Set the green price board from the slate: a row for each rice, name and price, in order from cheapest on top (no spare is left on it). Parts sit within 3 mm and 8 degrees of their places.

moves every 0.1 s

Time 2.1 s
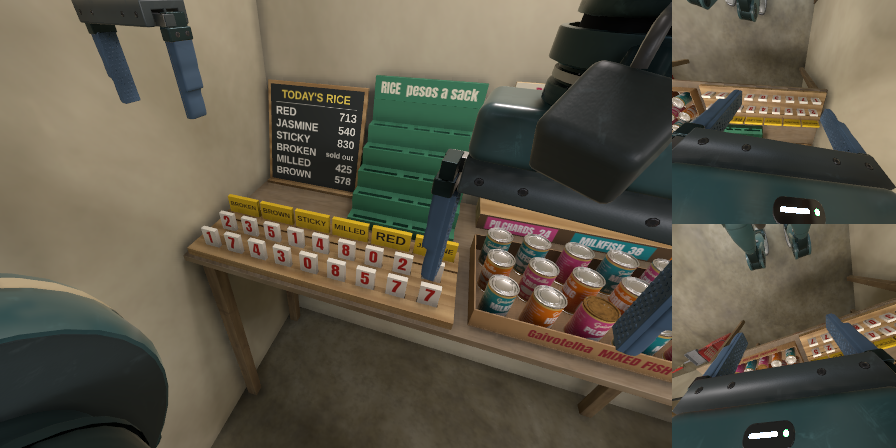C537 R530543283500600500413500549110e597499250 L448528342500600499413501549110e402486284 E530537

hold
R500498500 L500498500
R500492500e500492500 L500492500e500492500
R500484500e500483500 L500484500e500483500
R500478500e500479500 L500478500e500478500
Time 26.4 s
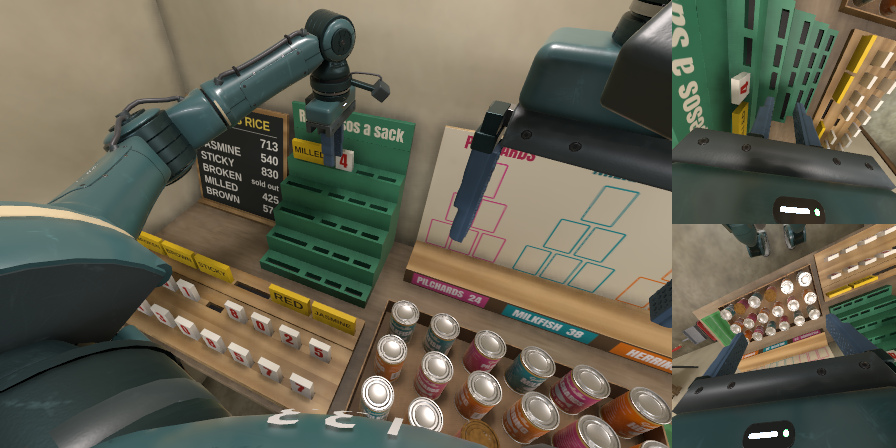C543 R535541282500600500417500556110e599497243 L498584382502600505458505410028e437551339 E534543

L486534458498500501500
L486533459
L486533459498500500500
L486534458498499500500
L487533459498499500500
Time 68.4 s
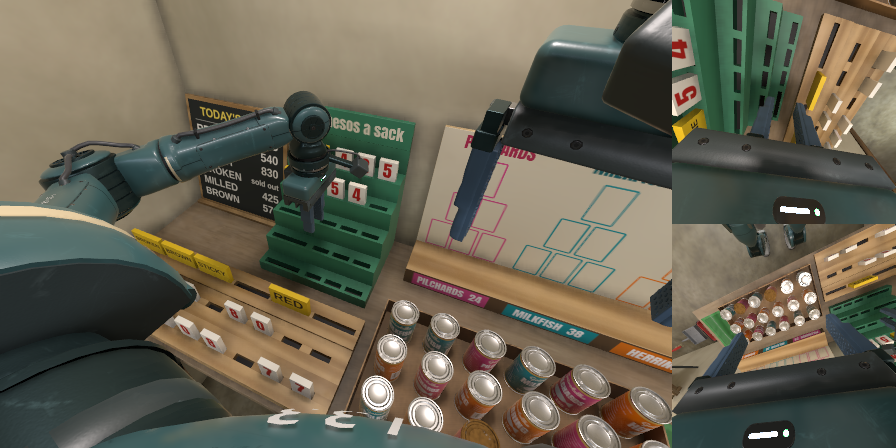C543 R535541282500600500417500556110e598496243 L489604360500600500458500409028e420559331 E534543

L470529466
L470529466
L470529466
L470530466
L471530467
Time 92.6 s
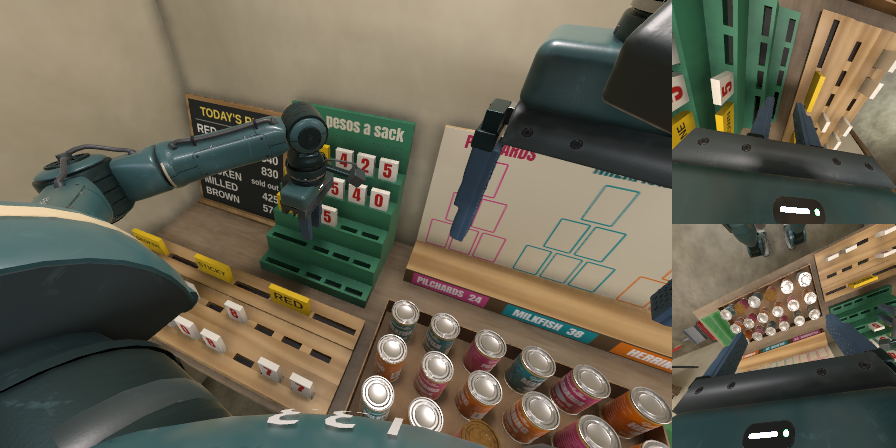C543 R535541282500600500417500556110e598496243 L486609355500600500458500409028e416560329 E534543

L485521454
L485521454
L485520454
L485520455
L485521455
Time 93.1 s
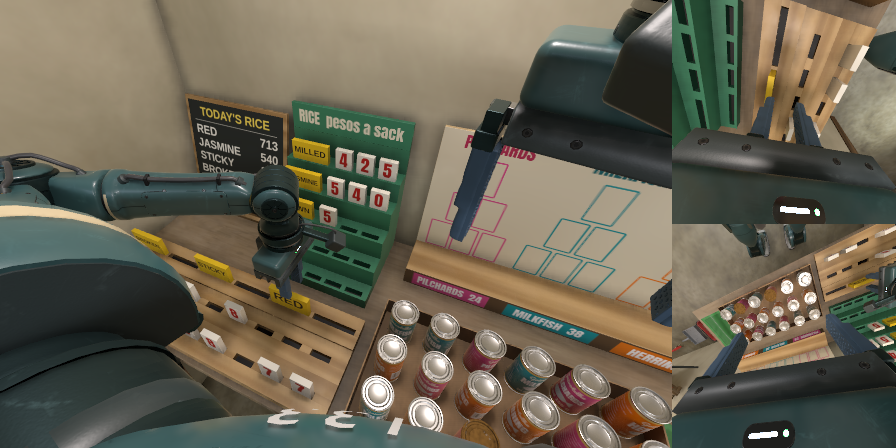C543 R535541282500600500417500556110e598496243 L479619332500600500458500409028e404556320 E534543

L485521455
L485523457
L486525461
L490523471
L493518481
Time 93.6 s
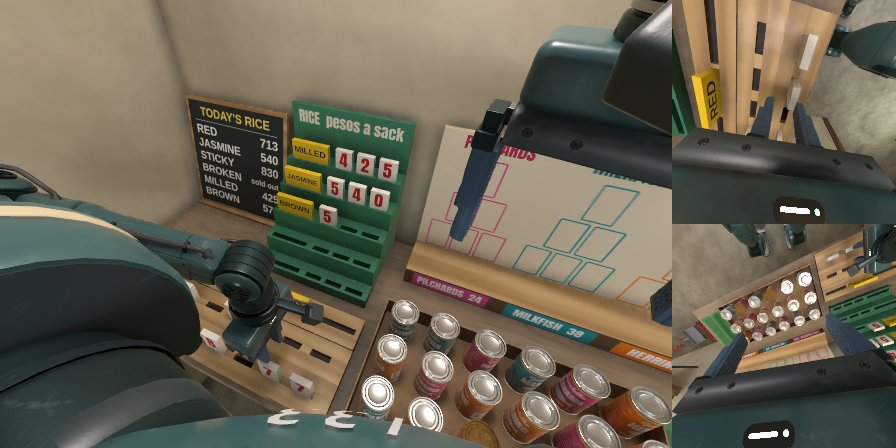C543 R535541282500600500417500556110e598496243 L470632308500600499458499409028e398556315 E534543

L496510490
L499504497
L500501500
hold
hold
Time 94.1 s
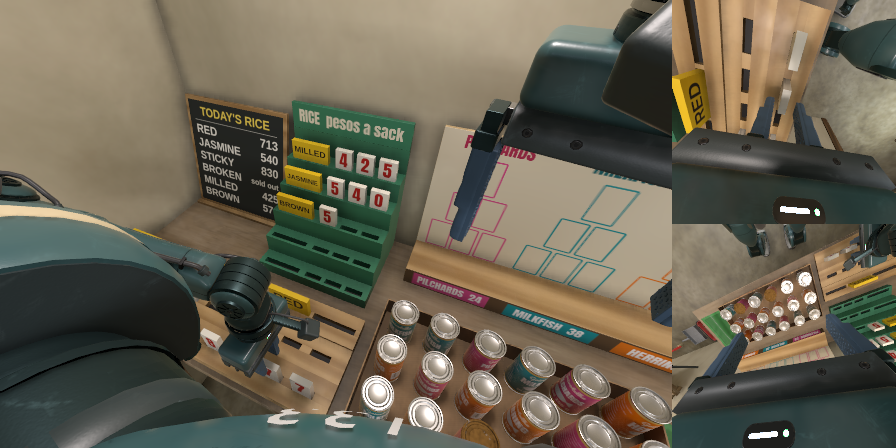C543 R535541282500600500417500556110e598496243 L469635305500600499458499409028e398556315 E534543

L500506500
L500513500
L500516500
L500515500
L500509500e503502502
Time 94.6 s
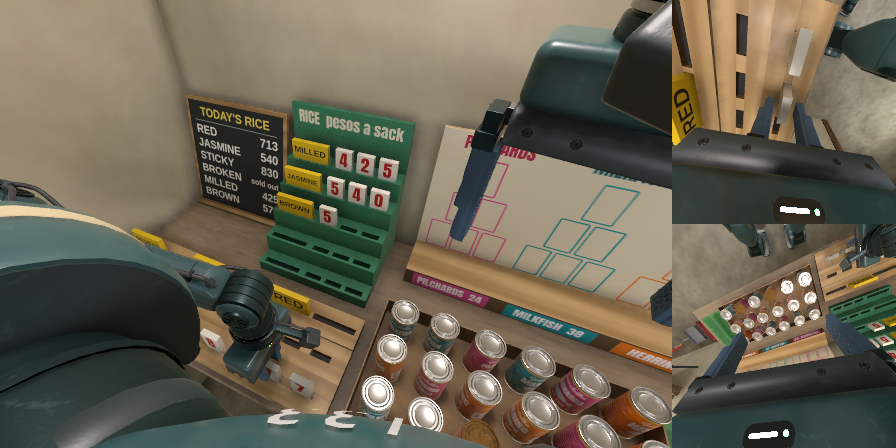C543 R535541282500600500417500556110e598496243 L469642305500600499458499409028e399560314 E534543

hold
hold
L500500500500500500478
hold
hold
